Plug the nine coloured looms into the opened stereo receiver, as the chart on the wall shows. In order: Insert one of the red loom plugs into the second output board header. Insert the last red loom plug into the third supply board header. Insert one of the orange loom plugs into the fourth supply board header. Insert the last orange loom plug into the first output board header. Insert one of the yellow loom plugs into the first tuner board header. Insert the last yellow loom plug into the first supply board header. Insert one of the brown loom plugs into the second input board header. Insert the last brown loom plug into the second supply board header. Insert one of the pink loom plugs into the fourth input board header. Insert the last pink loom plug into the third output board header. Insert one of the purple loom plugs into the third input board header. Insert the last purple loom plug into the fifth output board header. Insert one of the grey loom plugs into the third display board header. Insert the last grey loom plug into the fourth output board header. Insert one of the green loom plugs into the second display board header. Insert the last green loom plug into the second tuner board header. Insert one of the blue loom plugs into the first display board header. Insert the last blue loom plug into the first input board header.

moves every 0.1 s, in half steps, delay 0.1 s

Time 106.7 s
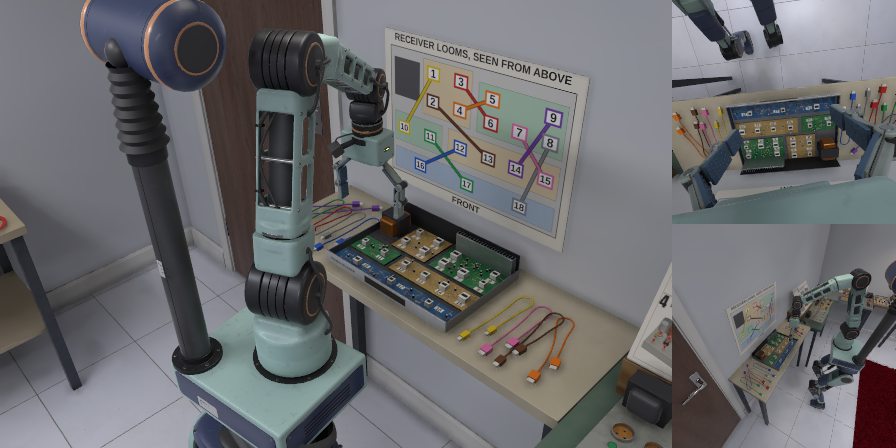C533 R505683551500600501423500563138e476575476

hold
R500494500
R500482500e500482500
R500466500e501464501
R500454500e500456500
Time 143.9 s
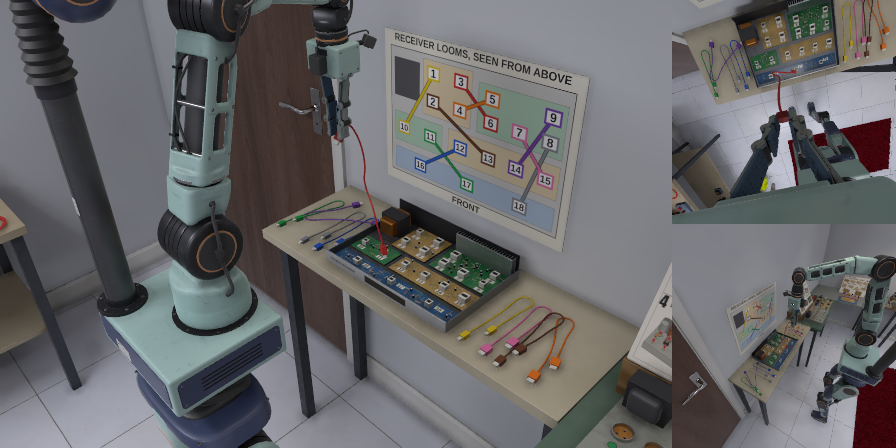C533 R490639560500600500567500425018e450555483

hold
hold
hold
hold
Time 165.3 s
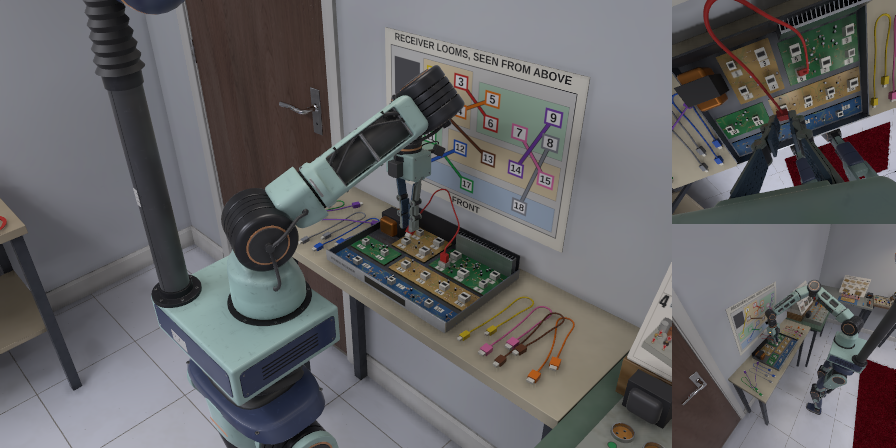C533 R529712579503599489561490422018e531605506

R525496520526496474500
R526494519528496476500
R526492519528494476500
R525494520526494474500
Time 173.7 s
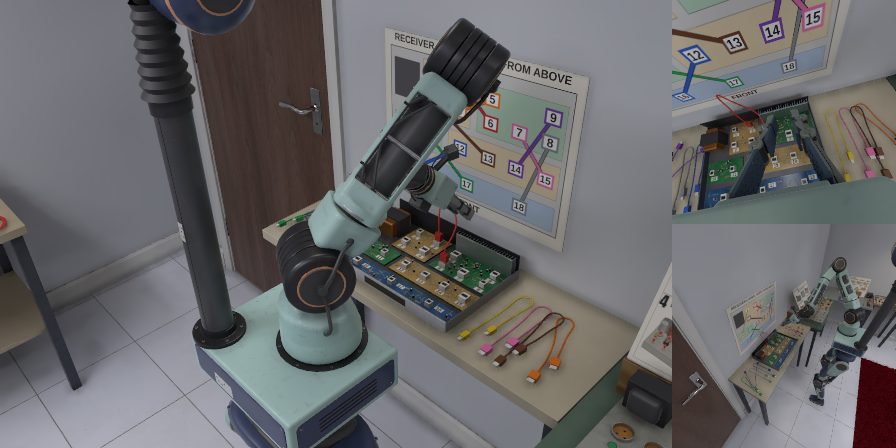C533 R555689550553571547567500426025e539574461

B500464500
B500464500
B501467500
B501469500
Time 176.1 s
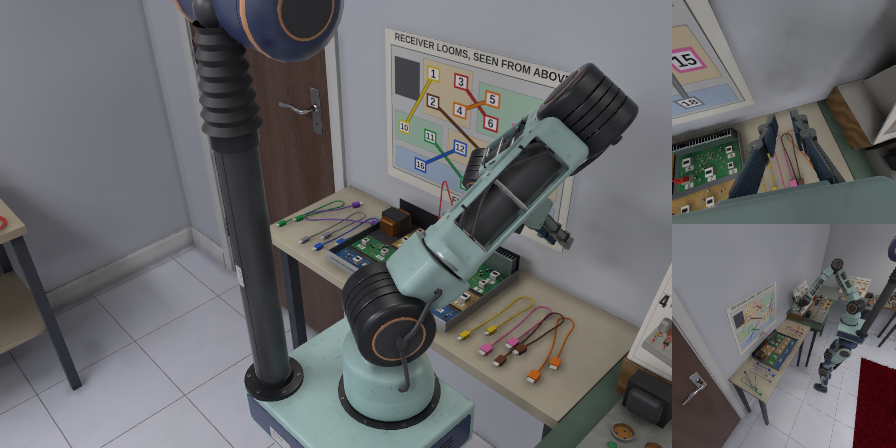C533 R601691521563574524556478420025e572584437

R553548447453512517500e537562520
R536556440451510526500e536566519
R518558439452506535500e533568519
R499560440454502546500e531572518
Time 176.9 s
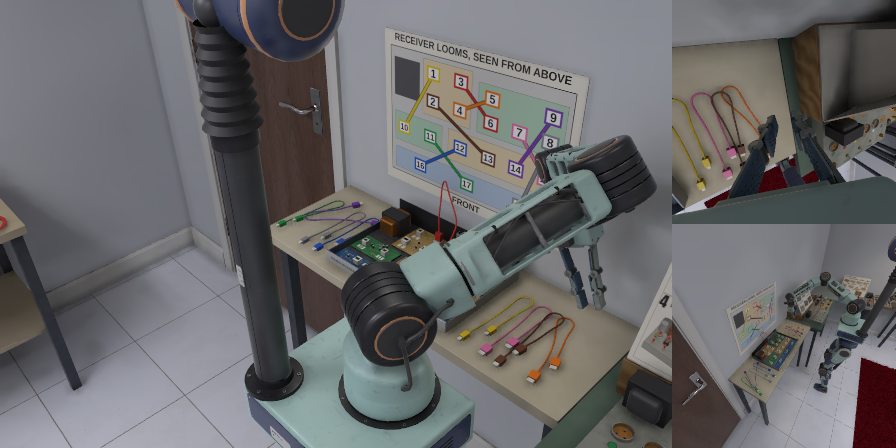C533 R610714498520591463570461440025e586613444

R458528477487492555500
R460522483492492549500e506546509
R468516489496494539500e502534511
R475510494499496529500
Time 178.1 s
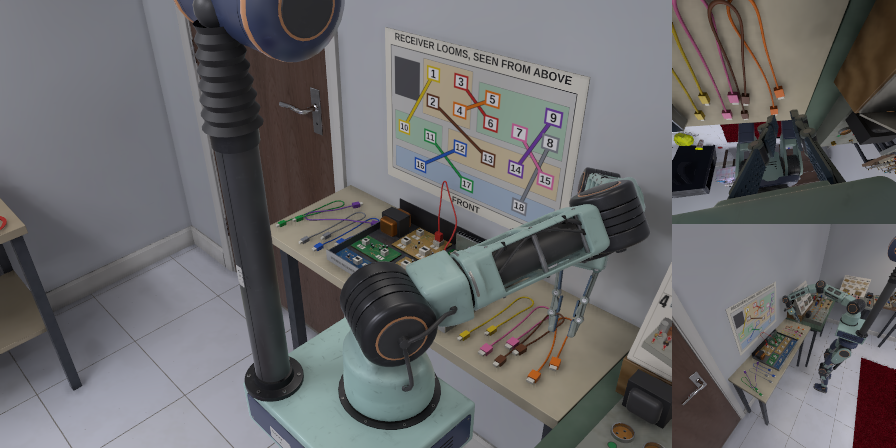C533 R597721491473584453587500450025e589630447

hold
hold
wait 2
R498522499
R497542498
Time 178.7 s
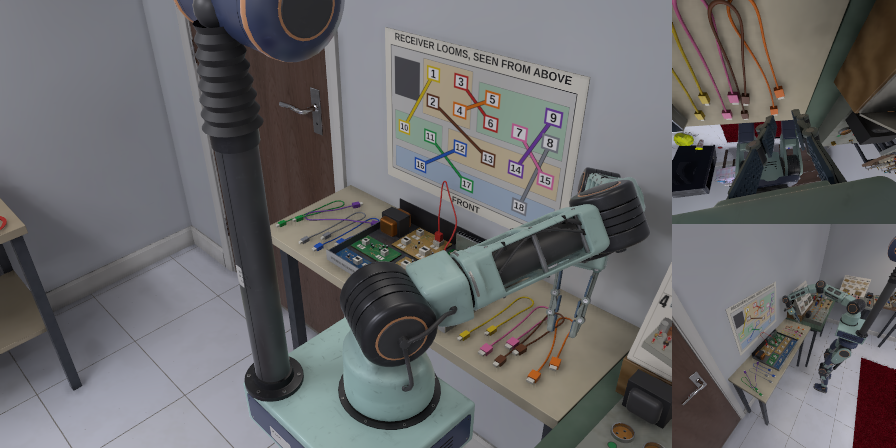C533 R597722491473584453587500450030e589630447

R497552498
R497550498
R497542500
R500530500
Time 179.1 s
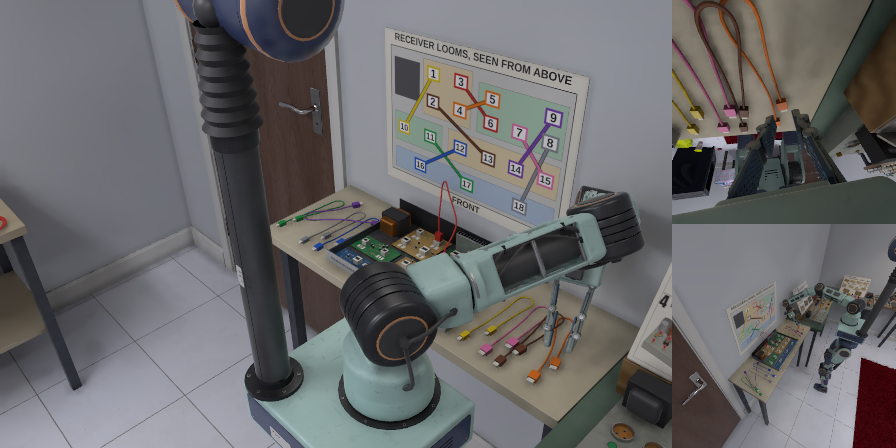C533 R597733491473584452587500450030e589635448

R500514500
hold
hold
hold
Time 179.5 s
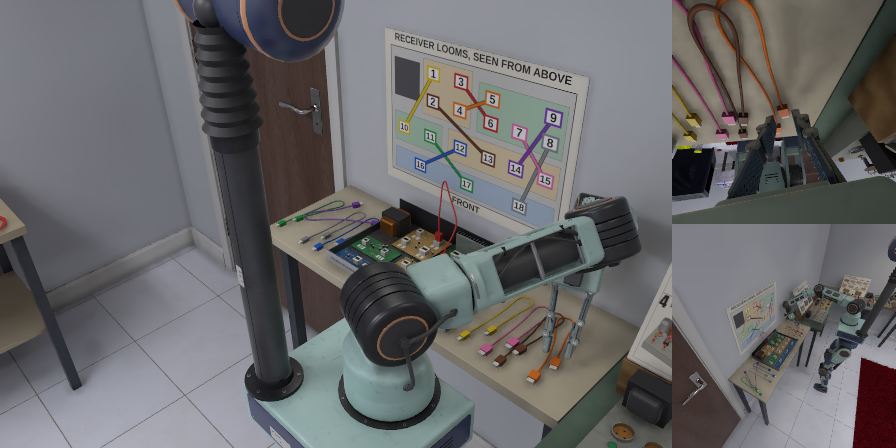C533 R597736491473584453587500450030e589638449

hold
R500508500500502500500
R500514500
R500516500
R500514500
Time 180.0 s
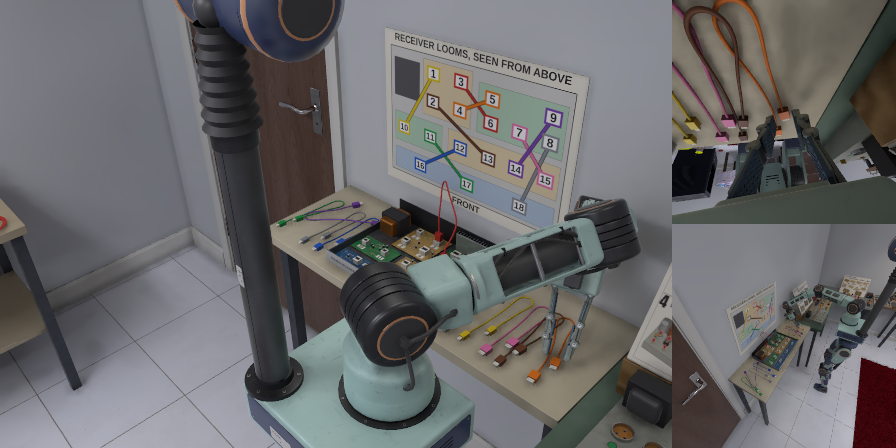C533 R597737491472584453586500450030e589639449

hold
hold
R500500500500500500470
hold
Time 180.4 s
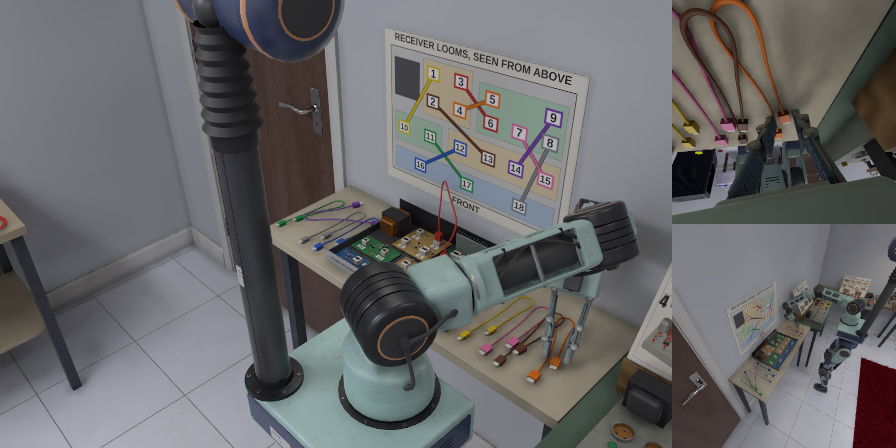C533 R597739491473584453586500450030e589640450

hold
hold
hold
hold
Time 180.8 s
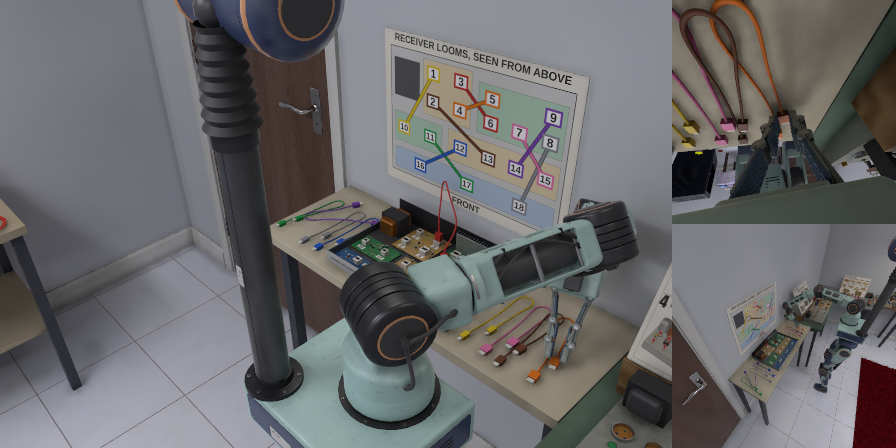C533 R597739491473584453586500450018e589640450

hold
hold
R500472500
R500440500
R500418503505502496500e508446476
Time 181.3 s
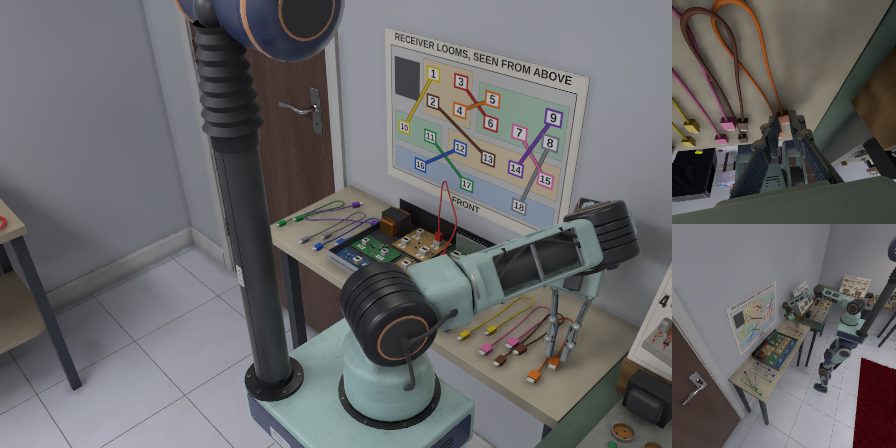C533 R596737491472584453586500450018e589638449

R500410507508504493500
R501406513511508491500
R500398517517510487500
R499394519519510484500
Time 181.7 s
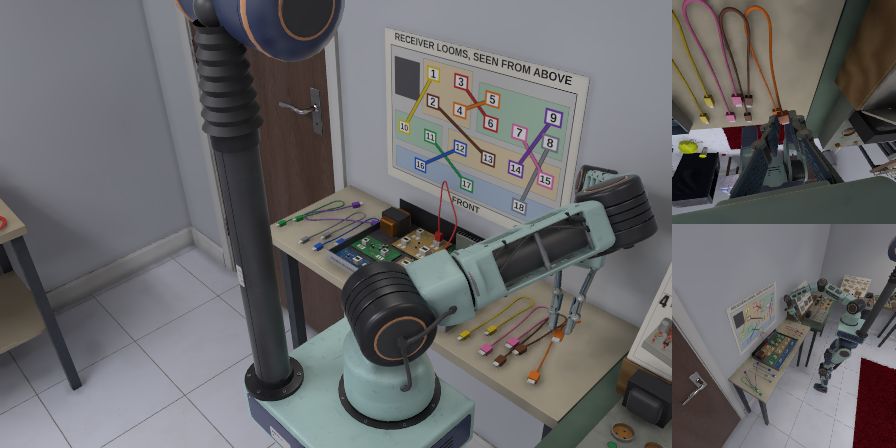C533 R597718493476588459585498447018e590624443

R499394519521510485500e486420448
R499394522521510485500e481426451
R500396520521510485500e475426457
R499394522520510483500e469426458
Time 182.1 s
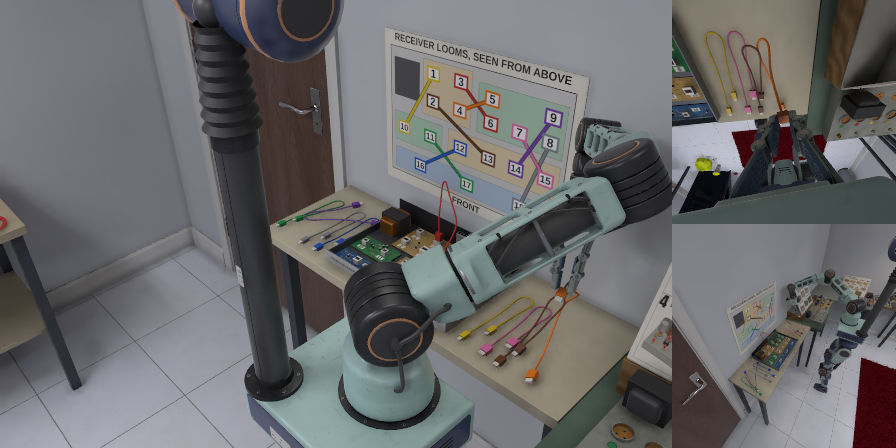C533 R596698496483595473581497441018e587605431

R499396522520510483500
R500394520520510483500
R500396520521510485500
R499394522521510485500
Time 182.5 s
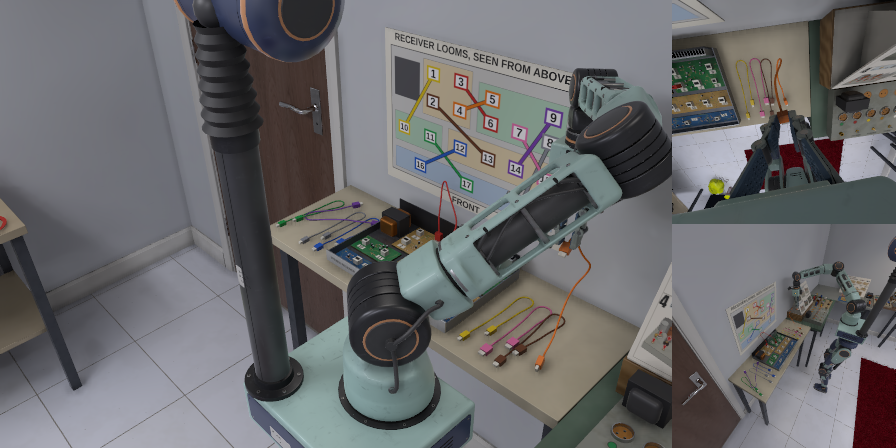C533 R596672501497600491575496434018e579589422

R501394523522510484500e456450468
R499400522520510483500e458456469
R500410517518510486500
R501430513513506489500
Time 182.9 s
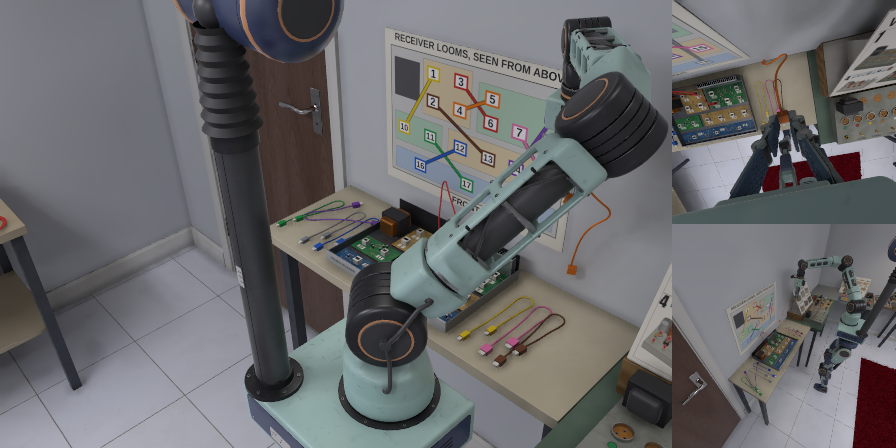C533 R596651506507600505570499429018e569577415

R500450510509504491500
R501476506505502496500
hold
R502502501500500500500
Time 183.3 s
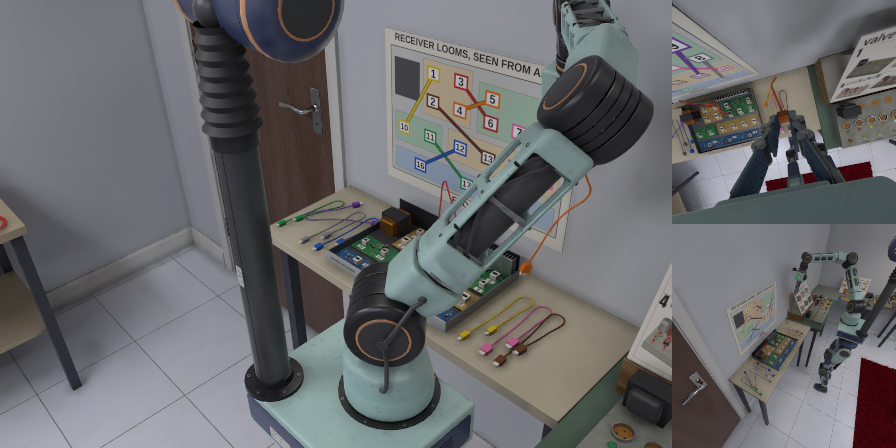C533 R596637508515598514567500426018e564572413

hold
R500500500
hold
hold
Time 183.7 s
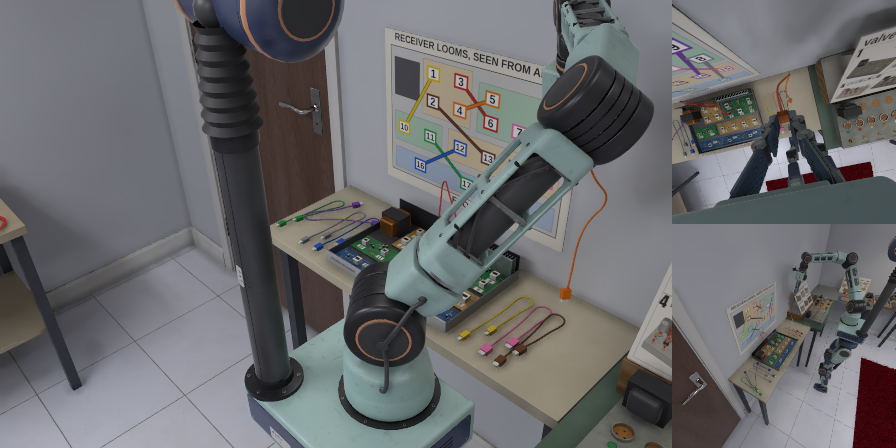C533 R596637508515598514567500426018e564572413

hold
hold
hold
hold
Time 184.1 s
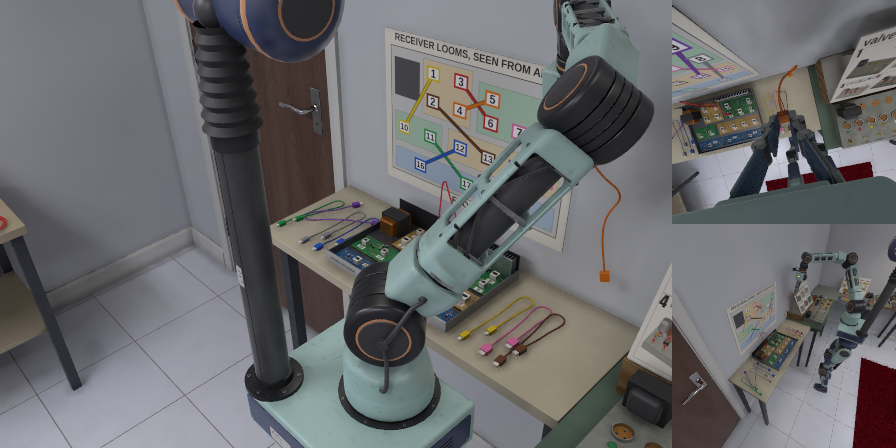C533 R596637508515598514567500426018e564572413

hold
hold
hold
hold
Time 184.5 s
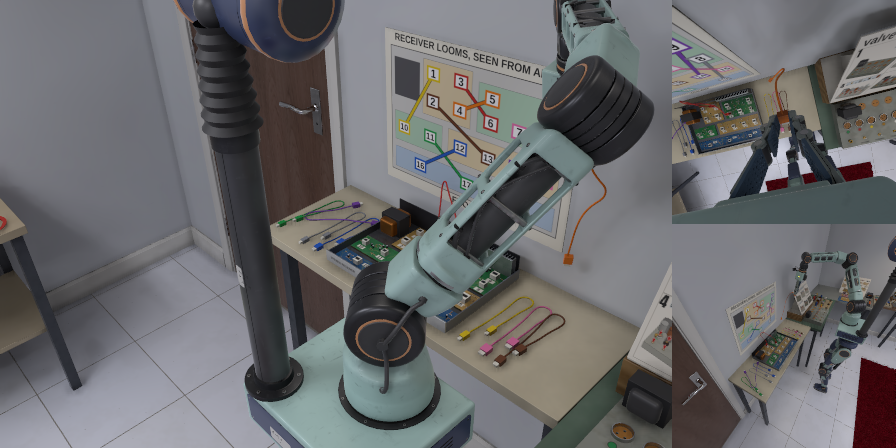C533 R596637508515598514567500426018e564572413

hold
hold
hold
hold
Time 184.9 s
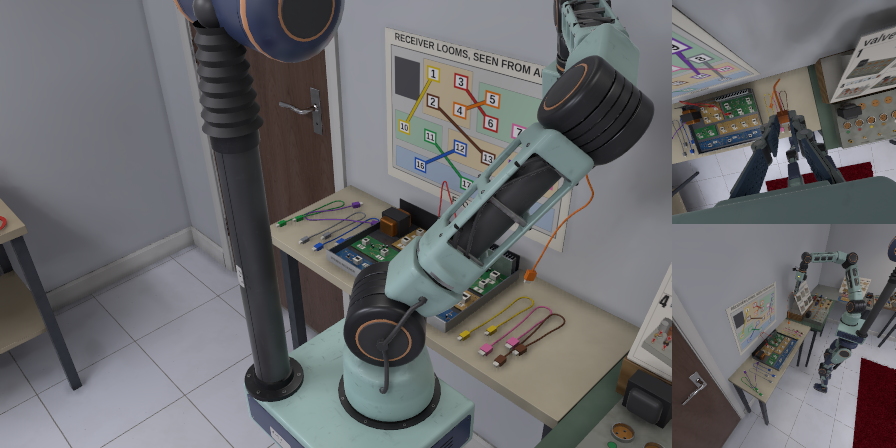C533 R596637508515598514567500426018e564572413

hold
hold
hold
hold
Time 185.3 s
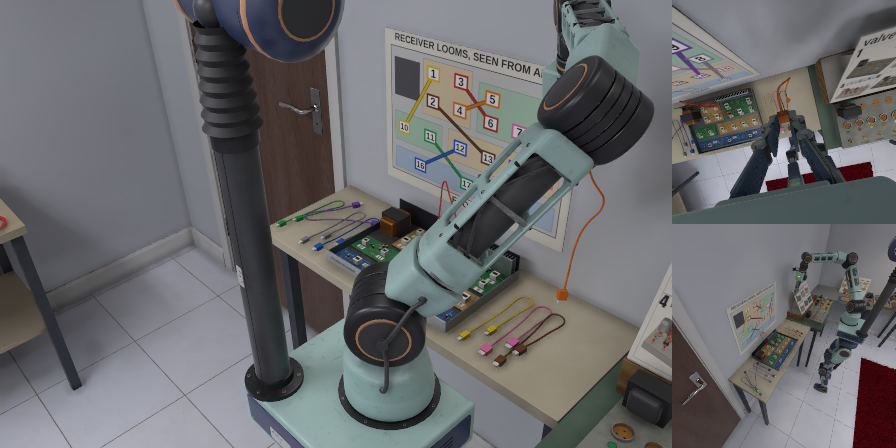C533 R596637508515598514567500426018e564572413

hold
hold
hold
hold
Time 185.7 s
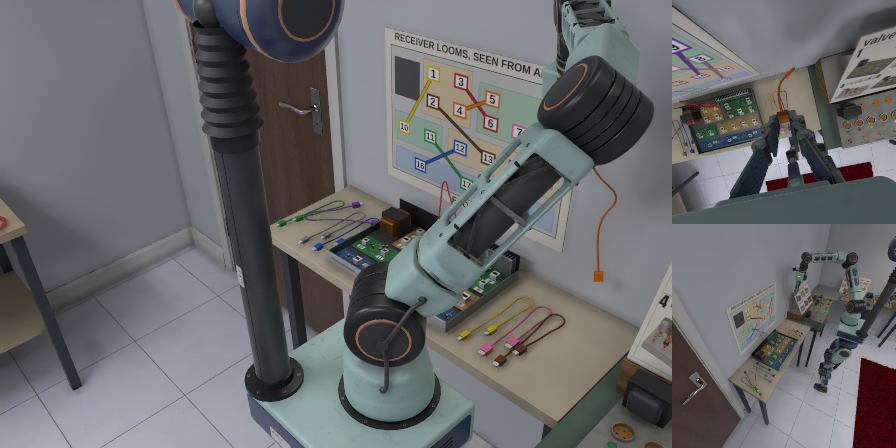C533 R596637508515598514567500426018e564572413

hold
hold
hold
hold
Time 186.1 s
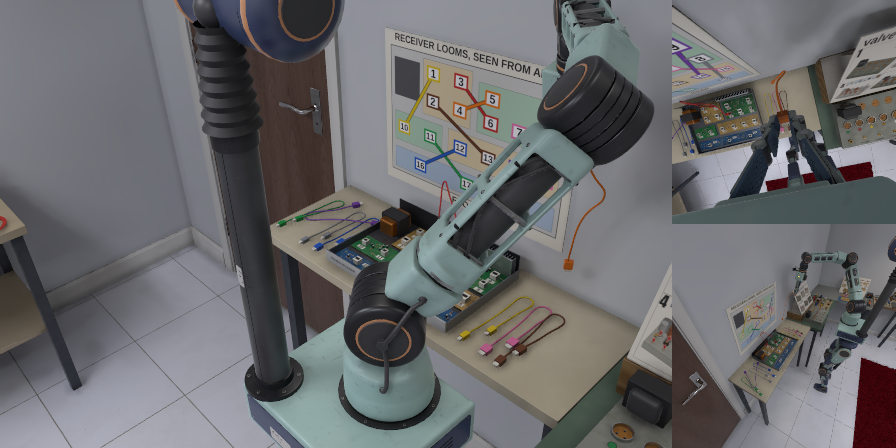C533 R596637508515598514567500426018e564572413

hold
hold
hold
hold
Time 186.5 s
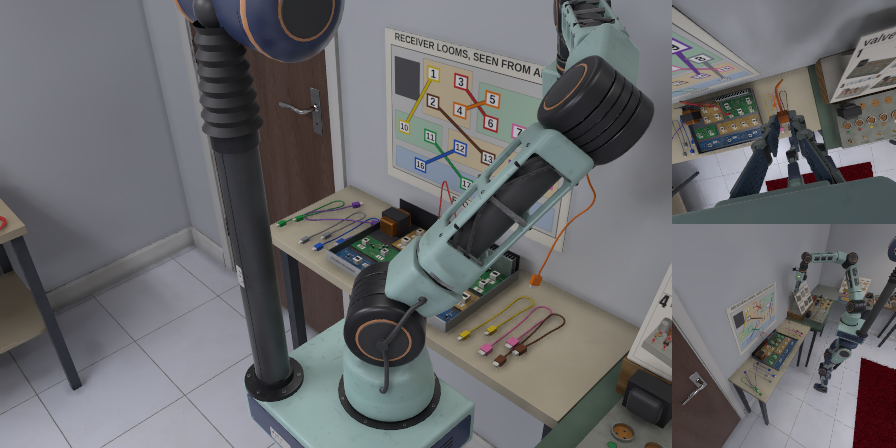C533 R596637508515598514567500426018e564572413

hold
hold
hold
hold
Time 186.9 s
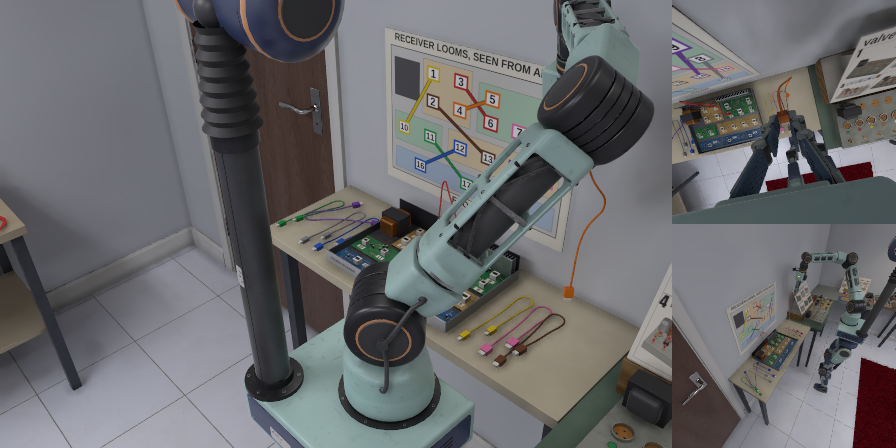C533 R596637508515598514567500426018e564572413

hold
hold
hold
hold
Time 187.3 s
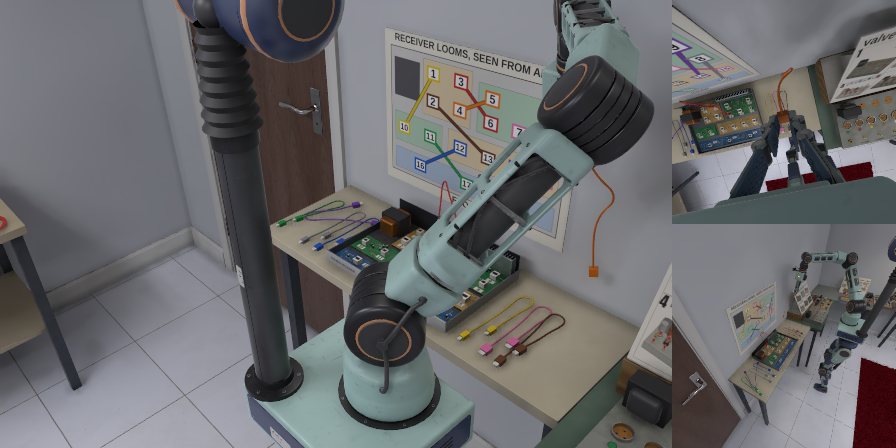C533 R596637508515598514567500426018e564572413

hold
hold
hold
hold
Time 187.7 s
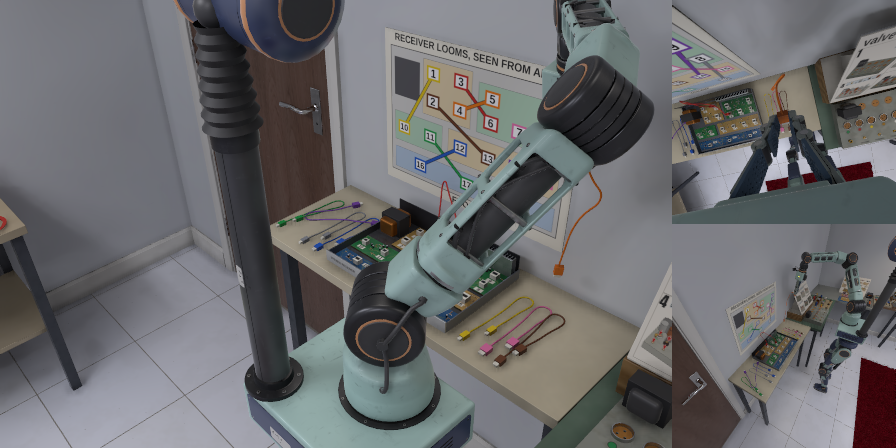C533 R596637508515598514567500426018e564572413

hold
hold
hold
hold
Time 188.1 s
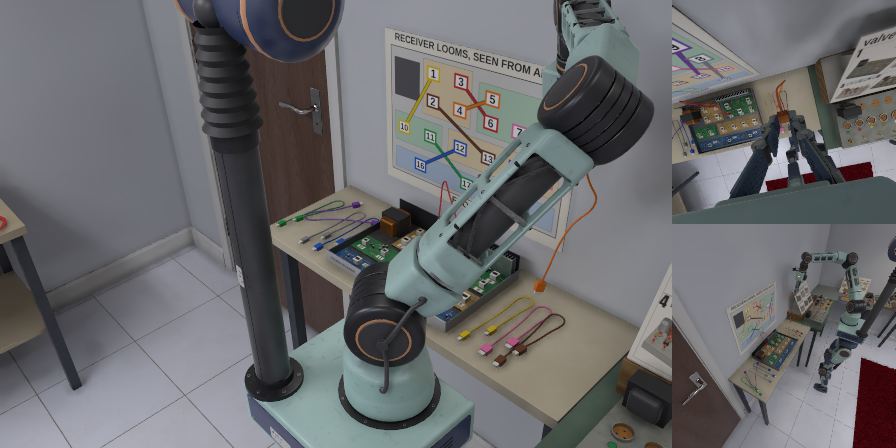C533 R596637508515598514567500426018e564572413

hold
hold
hold
hold
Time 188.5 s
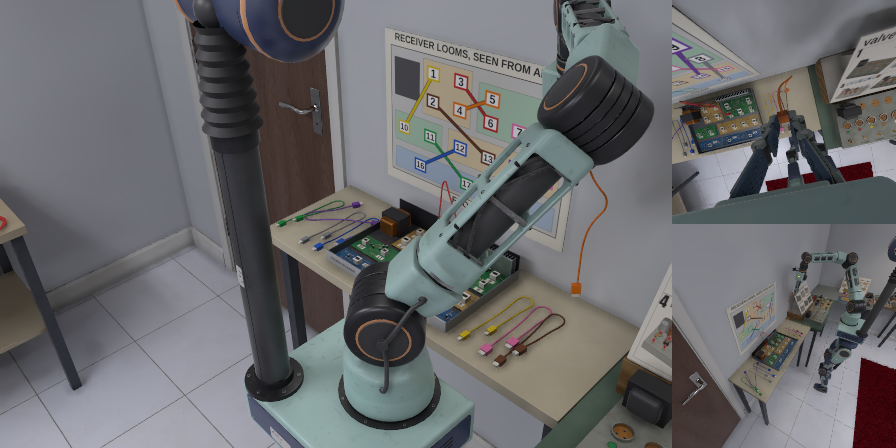C533 R596637508515598514567500426018e564572413

hold
hold
hold
hold
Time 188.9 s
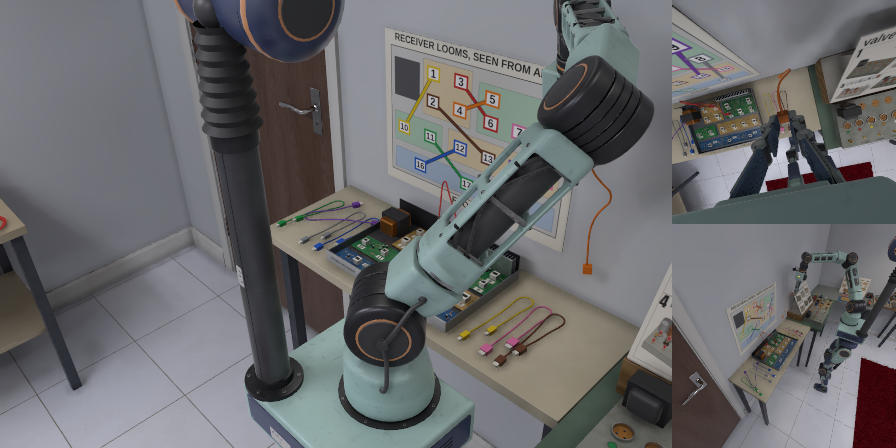C533 R596637508515598514567500426018e564572413

hold
hold
hold
hold
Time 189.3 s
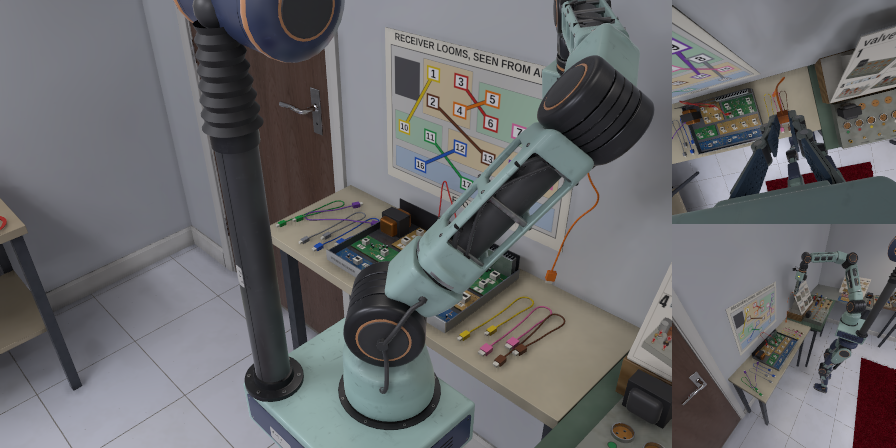C533 R596637508515598514567500426018e564572413

hold
hold
hold
hold
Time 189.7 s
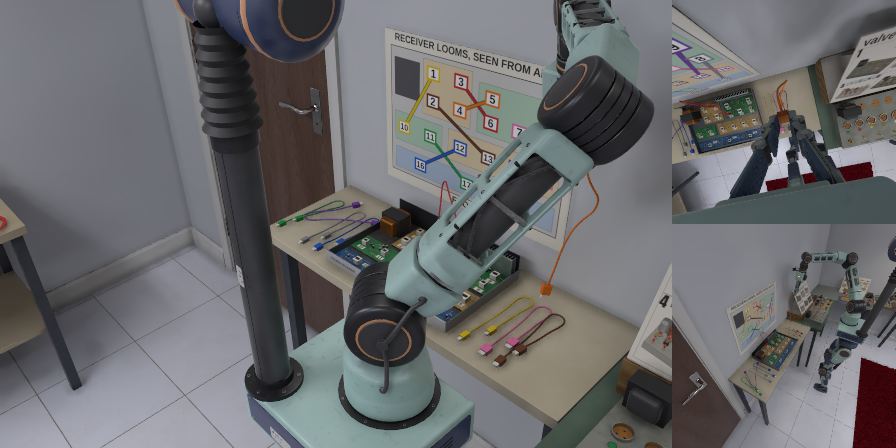C533 R596637508515598514567500426018e564572413

hold
hold
hold
hold
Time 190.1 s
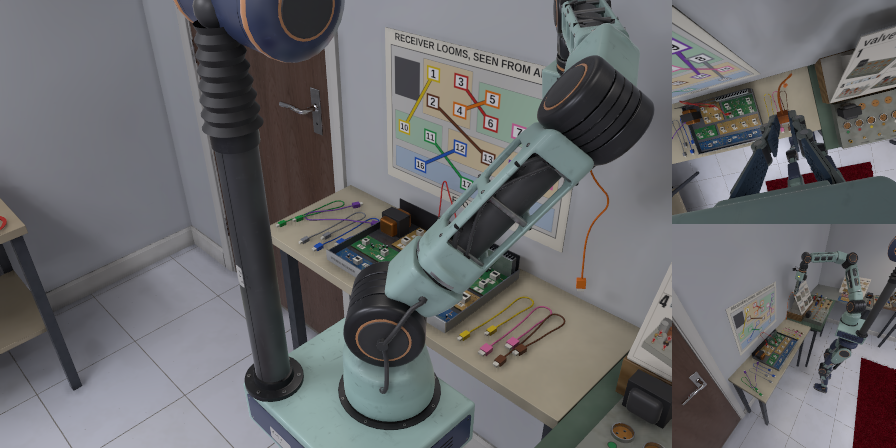C533 R596637508515598514567500426018e564572413

hold
hold
hold
hold
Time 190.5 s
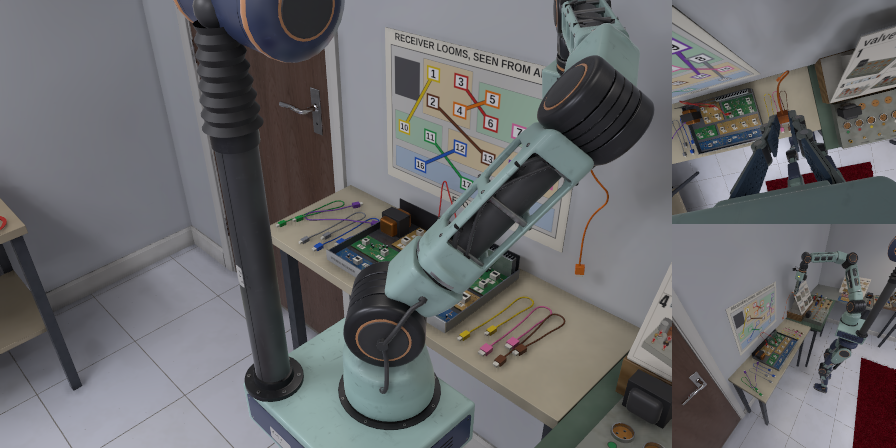C533 R596637508515598514567500426018e564572413

hold
hold
hold
hold
